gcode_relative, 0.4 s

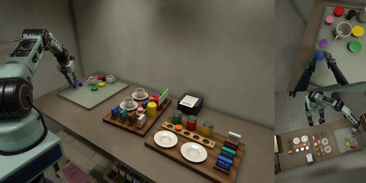R 588 528 838, 30 17 -94, 49 -87 0, 34. Base. Camera -110 -559 1424, 71 52 -49, 58 -81 -1

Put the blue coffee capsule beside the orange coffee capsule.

G91 G1 X-1.4 Y-36.8 Z64.8 A0.1 B-0.2 C0.8 S31.4
